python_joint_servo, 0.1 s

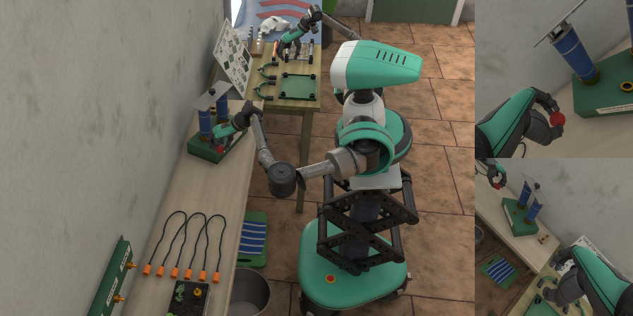R joints 119 110 -71 121 103 -88 2, 353 -432 273, 0 -1 -100, 98 20 -1, 42, tips 15 18 125, 24 75 125, 7 76 126, -10 40 66, -21 39 60. L joints 92 31 -79 103 42 -87 70, 588 48 122, 12 6 -99, -99 -3 -12, 25, tips 15 -27 124, 24 -67 125, 6 -67 125, -10 -43 56, -22 -42 51. Torso joints 197. Base. Camera 289 1436 1316, 12 -74 -66, -99 -15 -2
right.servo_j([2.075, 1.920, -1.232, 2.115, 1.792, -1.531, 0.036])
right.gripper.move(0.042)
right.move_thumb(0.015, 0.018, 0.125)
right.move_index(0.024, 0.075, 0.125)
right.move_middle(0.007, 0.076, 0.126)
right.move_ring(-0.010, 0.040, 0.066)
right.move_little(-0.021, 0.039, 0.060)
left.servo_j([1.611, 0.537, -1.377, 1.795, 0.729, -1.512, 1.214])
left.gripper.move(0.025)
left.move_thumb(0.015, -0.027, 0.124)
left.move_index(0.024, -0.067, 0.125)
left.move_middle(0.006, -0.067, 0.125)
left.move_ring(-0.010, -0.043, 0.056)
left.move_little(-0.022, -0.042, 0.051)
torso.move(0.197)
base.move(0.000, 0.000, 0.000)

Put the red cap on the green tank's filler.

right.servo_j([2.074, 1.922, -1.236, 2.115, 1.792, -1.527, 0.034])
left.servo_j([1.627, 0.311, -1.402, 1.646, 0.683, -1.668, 1.386])
left.gripper.move(0.011)
left.move_thumb(0.016, -0.041, 0.120)
left.move_index(0.023, -0.060, 0.123)
left.move_middle(0.006, -0.061, 0.123)
left.move_ring(-0.010, -0.044, 0.055)
left.move_little(-0.021, -0.041, 0.052)
torso.move(0.198)
